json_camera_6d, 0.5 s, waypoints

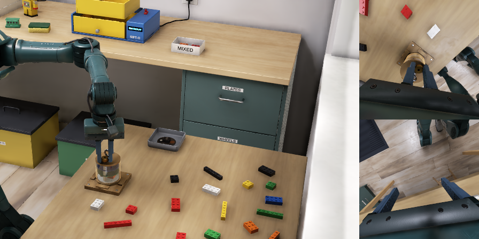R -553 162 1318, -5 89 46, 43 -40 81, 110. L -220 112 1575, -5 88 46, -99 4 -17, 21. Base. Camera 946, 5 -89 -46
{"right": {"position": [-0.553, 0.162, 1.318], "rotation": [-0.903, -0.237, 0.358, 0.427, -0.400, 0.811], "gripper": 0.110}, "left": {"position": [-0.220, 0.112, 1.575], "rotation": [0.164, 0.465, -0.870, -0.985, 0.035, -0.167], "gripper": 0.021}, "base": [0.000, 0.000, 0.000]}

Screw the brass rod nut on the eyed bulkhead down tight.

{"right": {"position": [-0.553, 0.162, 1.318], "rotation": [-0.903, -0.237, 0.358, 0.427, -0.400, 0.811], "gripper": 0.110}, "left": {"position": [-0.224, 0.111, 1.577], "rotation": [-0.850, 0.207, -0.484, -0.524, -0.420, 0.741], "gripper": 0.000}, "base": [0.000, 0.000, 0.000]}
